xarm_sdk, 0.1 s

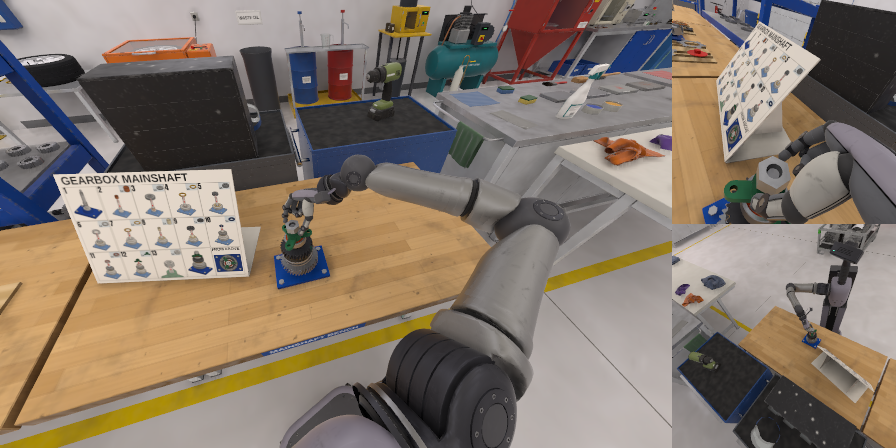R 464 -168 187, -10 53 -84, 97 22 3, 27, tips 13 12 105, 12 66 105, 5 36 61, -8 34 53. Base. Head -35 48. Camera 115 -48 584, 55 -38 -74, -58 -82 0
arm.set_servo_cartesian([464.2, -168.3, 186.6, 178.1, -32.7, 104.0])
arm.set_gripper_position(284)
arm.move_thumb(12.8, 11.8, 104.5)
arm.move_index(12.2, 66.3, 104.9)
arm.move_middle(5.2, 36.3, 60.5)
arm.move_ring(-8.2, 34.3, 53.4)
base.move(0.0, 0.0, 0.0)
head.move(-35.1, 48.0)

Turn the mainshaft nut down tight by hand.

arm.set_servo_cartesian([464.3, -168.3, 187.2, 178.3, -25.4, 103.9])
arm.set_gripper_position(289)
arm.move_thumb(12.5, 12.0, 104.6)
arm.move_index(12.0, 67.3, 104.9)
arm.move_middle(5.2, 36.8, 62.0)
arm.move_ring(-8.2, 34.0, 55.7)
head.move(-35.0, 47.9)
